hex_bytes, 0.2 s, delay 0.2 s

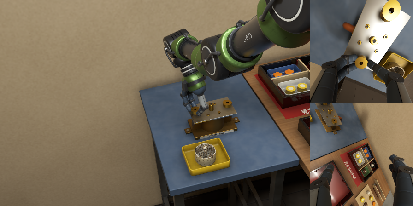R 402 654 1007, -27 75 61, 18 -58 79, 126, tips 0 -75 146, 12 74 147, -12 74 147. L 37 869 1019, -1 100 3, 55 3 -83, 19, tips 0 20 145, 12 -18 146, -12 -16 146. Base. Camera 965, -7 63 77, 99 11 0

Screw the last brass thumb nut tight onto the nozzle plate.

8008008008008008000008008008008008008008008008007FA7FA7FF7FE829D60F64800800800800800800800800800800800800
